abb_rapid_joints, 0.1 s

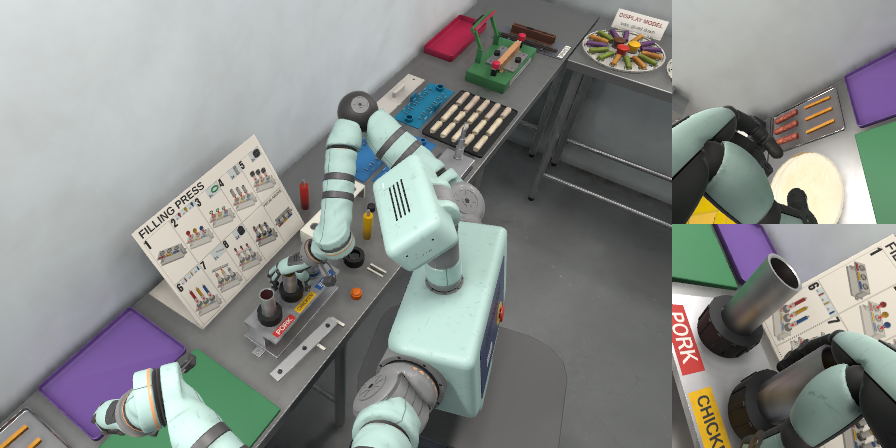R joints 124 49 -106 137 -148 78 -90, 412 -35 118, 3 0 -100, 96 27 3, 61, tips 13 2 105, 20 76 106, 6 76 105. L joints 52 122 -20 108 126 -83 61, 452 439 334, 0 0 -100, -97 -26 0, 21, tips 14 -16 90, 14 -62 92, 5 -37 63. Torso joints 180. Base. Camera 34 626 1181, 25 -62 -75, -93 -37 0
T_ROB_R: MoveAbsJ [124.3,49.0,-105.5,136.5,-148.3,77.8,-90.5], vmax, fine, tool0;
T_ROB_R: g_MoveTo 61.2;
T_ROB_R: Set_thumb [12.9,2.2,104.5];
T_ROB_R: Set_index [19.9,76.0,105.5];
T_ROB_R: Set_middle [5.7,76.0,105.4];
T_ROB_L: MoveAbsJ [51.5,122.0,-20.0,108.2,126.5,-83.3,61.3], vmax, fine, tool0;
T_ROB_L: g_MoveTo 20.8;
T_ROB_L: Set_thumb [13.9,-16.1,90.3];
T_ROB_L: Set_index [13.8,-62.3,91.8];
T_ROB_L: Set_middle [4.8,-36.8,62.6];
Set_torso [180.2];
Set_base [0.0,0.0,0.0];

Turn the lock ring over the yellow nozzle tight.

T_ROB_R: MoveAbsJ [121.5,57.6,-107.1,135.8,-143.7,53.6,-110.2], vmax, fine, tool0;
T_ROB_R: g_MoveTo 61.1;
T_ROB_R: Set_thumb [12.9,3.0,104.6];
T_ROB_R: Set_index [19.9,76.2,105.5];
T_ROB_R: Set_middle [5.7,76.2,105.4];
T_ROB_L: MoveAbsJ [51.6,122.1,-20.1,108.2,126.5,-83.2,61.2], vmax, fine, tool0;
T_ROB_L: g_MoveTo 20.6;
T_ROB_L: Set_thumb [13.8,-16.3,91.1];
T_ROB_L: Set_middle [4.9,-36.8,62.7];
Set_base [-0.1,0.0,0.0];
